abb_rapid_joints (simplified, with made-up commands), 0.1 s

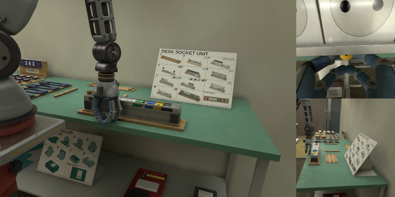R joints 33 27 144 -10 13 67, 544 -178 16, -7 0 -100, -1 -100 0, 19, tips 18 -16 147, 18 19 146, -18 6 146, -18 -5 146. Torso joints 392. Base. Camera -63 -524 322, 91 27 -30, 30 -95 4
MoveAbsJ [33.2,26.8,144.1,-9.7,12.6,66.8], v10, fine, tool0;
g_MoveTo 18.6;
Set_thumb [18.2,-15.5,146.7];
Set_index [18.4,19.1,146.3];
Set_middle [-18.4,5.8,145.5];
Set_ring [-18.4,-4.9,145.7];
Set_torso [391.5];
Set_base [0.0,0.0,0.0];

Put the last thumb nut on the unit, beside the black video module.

MoveAbsJ [33.2,26.4,144.1,-9.7,13.0,66.9], v20, fine, tool0;
g_MoveTo 2.9;
Set_thumb [18.2,3.7,137.7];
Set_index [18.4,-8.7,134.4];
Set_middle [-18.4,-17.4,131.8];
Set_ring [-18.4,18.3,131.6];
Set_base [0.0,-0.2,0.0];
